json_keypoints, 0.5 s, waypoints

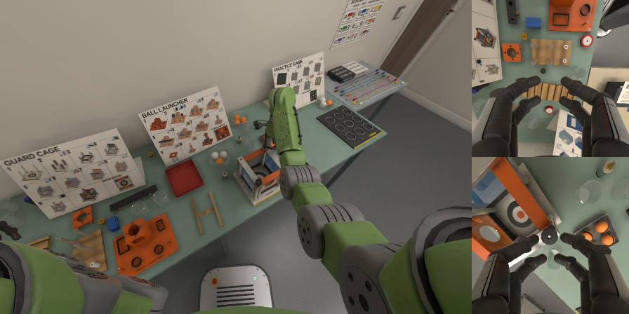R 639 -200 177, 0 1 -100, 99 -12 0, 33, tips 17 -25 147, 18 24 147, -18 13 144, -18 -14 144. L 232 617 284, 0 -1 -100, -89 -46 0, 30, tips 18 23 146, 18 -23 147, -18 -23 147, -18 23 146. Base. Camera 106 -3 834, 58 -4 -81, -6 -100 0
{"right": {"points": [639.2, -201.3, 296.8, 613.1, -197.3, 176.9, 665.4, -203.6, 176.8], "thumb": [16.8, -25.0, 147.2], "index": [18.4, 23.7, 146.9], "middle": [-18.4, 13.2, 143.7], "ring": [-18.4, -13.9, 143.8]}, "left": {"points": [231.9, 617.8, 404.1, 209.6, 605.6, 284.1, 254.4, 628.8, 284.0], "thumb": [18.3, 23.2, 146.2], "index": [18.4, -23.3, 146.7], "middle": [-18.4, -23.3, 146.6], "ring": [-18.4, 23.1, 146.4]}, "base": [0.0, 0.0, 0.000]}

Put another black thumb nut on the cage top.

{"right": {"points": [625.1, -233.7, 321.0, 600.2, -242.6, 200.9, 649.9, -223.3, 201.0], "thumb": [17.8, -25.0, 147.2], "index": [18.4, 25.1, 146.9], "middle": [-18.4, 24.3, 146.4], "ring": [-18.4, -23.9, 146.7]}, "left": {"points": [232.1, 617.9, 404.1, 209.8, 605.6, 284.1, 254.7, 628.8, 284.0], "thumb": [18.3, 23.2, 146.1], "index": [18.4, -23.4, 146.7], "middle": [-18.4, -22.7, 146.5], "ring": [-18.4, 23.2, 146.4]}, "base": [0.0, -0.1, 0.000]}
